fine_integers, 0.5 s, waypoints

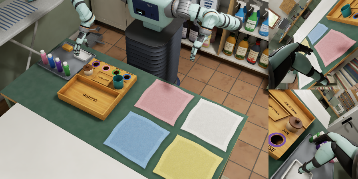R 524 -209 112, 0 0 -100, 100 -4 0, 81, tips 13 -8 104, 18 87 105, 3 86 105. L 342 444 236, 0 0 -100, -100 0 0, 81, tips 13 10 103, 18 -89 104, 3 -89 105. Base. Camera 1566 830 1333, -56 -36 -74, -52 85 -2
52407,-20904,11217,22573,21790,-36,8060,1288,-753,10383,1764,8653,10485,293,8603,10533,34225,44394,23595,22187,-22216,-6,8060,1268,1027,10333,1784,-8897,10428,345,-8946,10526,0,0,0

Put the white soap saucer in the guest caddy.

48757,-25324,7532,22793,21676,-28,8060,1288,-953,10383,1764,8753,10485,393,8803,10533,34194,44374,23613,22187,-22215,-11,8060,1267,1027,10333,1784,-8897,10428,345,-8946,10526,-19,0,0
